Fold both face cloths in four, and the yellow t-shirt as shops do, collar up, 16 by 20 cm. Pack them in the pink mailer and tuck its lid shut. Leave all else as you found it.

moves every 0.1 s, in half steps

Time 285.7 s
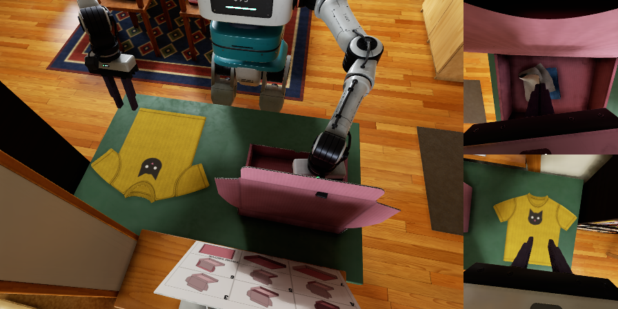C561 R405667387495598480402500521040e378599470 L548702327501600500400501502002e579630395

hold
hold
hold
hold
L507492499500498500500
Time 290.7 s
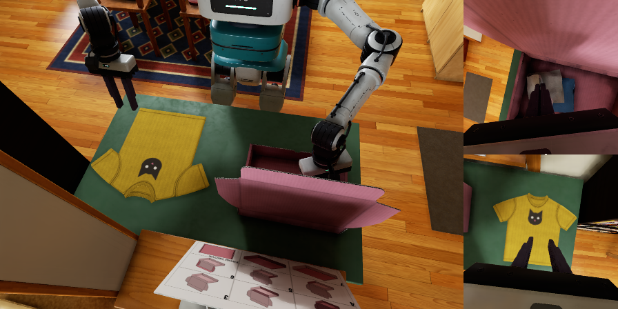C561 R405667387495598480402500521040e378598470 L558703324517597480403513480002e590629398

L463520501497498490500
L467524500497498490500
L472528500497498490500
L476530499497498492500
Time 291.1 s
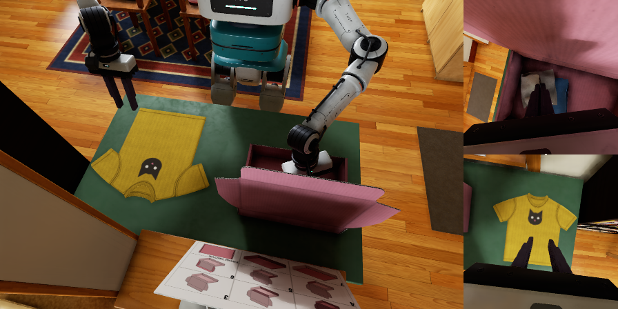C561 R405667387495598480402500521040e378598470 L551708325525594478404520478002e581631395

L482528496498498494500
L488522497
L493514498499500498500
L497508500
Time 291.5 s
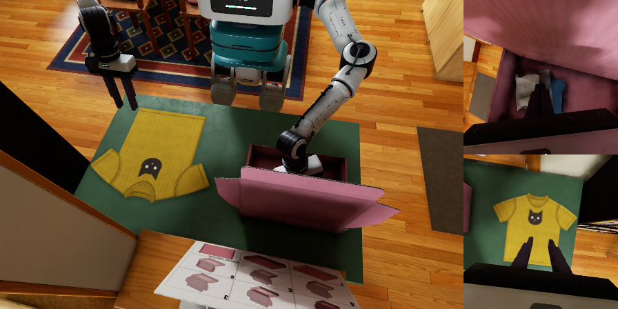C561 R405667387495598480402500521040e378598470 L548713324528593478405523477002e577634395

hold
hold
hold
hold
hold
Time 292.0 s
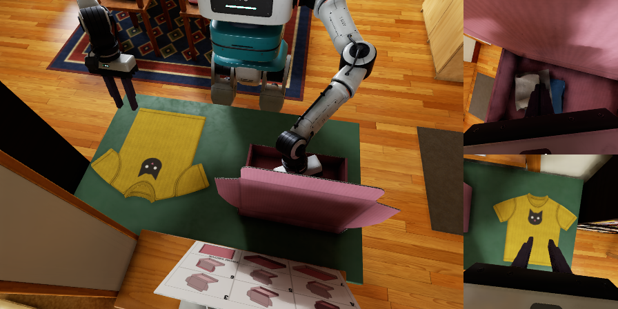C561 R405667387495598480402500521040e378598470 L548714324528593477405523477002e577634395

L499510496
L498520491502500499516
L491518489
L485504491501502502519
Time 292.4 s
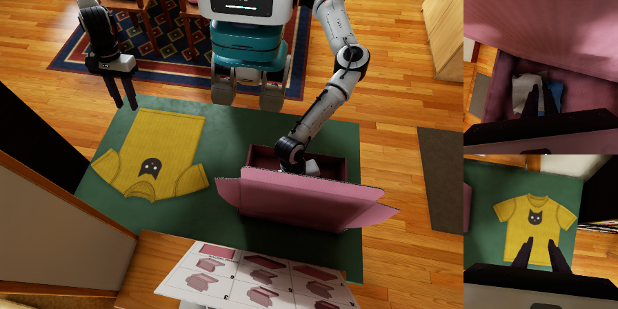C561 R405667387495598480402500521040e378598470 L546717322528593478405523478021e573636394

L485480497505504506500
L488460502509508511503e510476500
L495456507510514513500e524470501
L500464510510518513503
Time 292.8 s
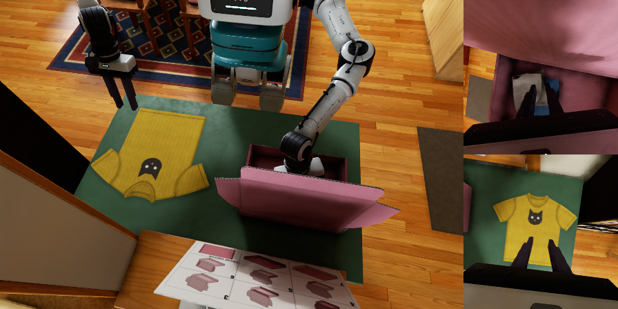C561 R405667387495598480402500521040e378598470 L544709323519597482402517487027e575632394

L507470515513522513500
L513474523514524512503
L519476531514524512500
L523480535513526513503
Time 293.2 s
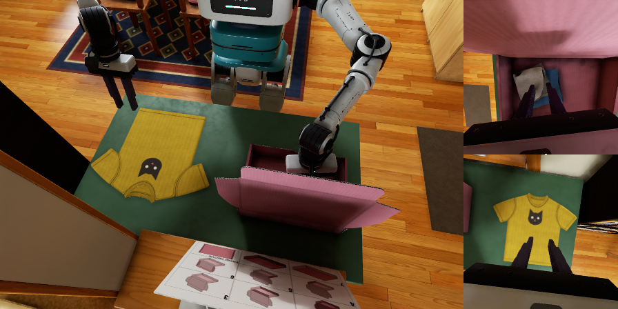C561 R405667387495598480402500521040e378598470 L547704328507599489401508506033e584630396

L527486537512524511500
L527490534512520508500
L522496528509514505500
L515500519505510503500
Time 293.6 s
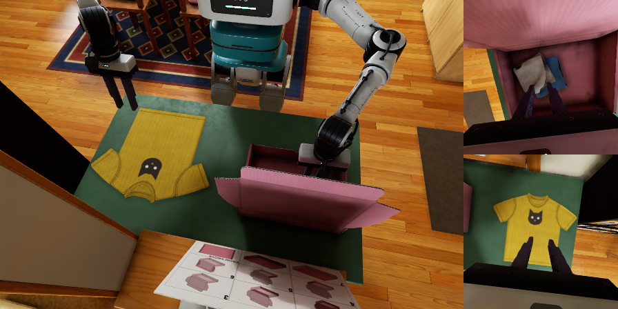C561 R405667387495598480402500521040e378598470 L553702335500600496402501520033e594629400

L507500509
L504500502501500502500
L500500500
hold
